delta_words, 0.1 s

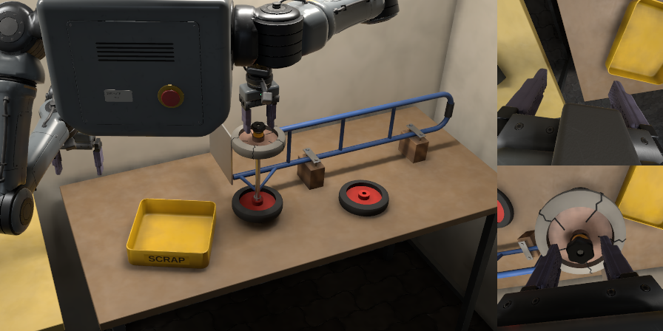R 30 930 1492, 0 100 0, -93 0 -38, 58. L -426 971 1347, 0 100 0, 100 0 -1, 94. Base. Camera 1242, 0 58 81, 100 0 0

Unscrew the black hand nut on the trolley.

R down 6 tipaway 0 close 40 L right 0 B500500500
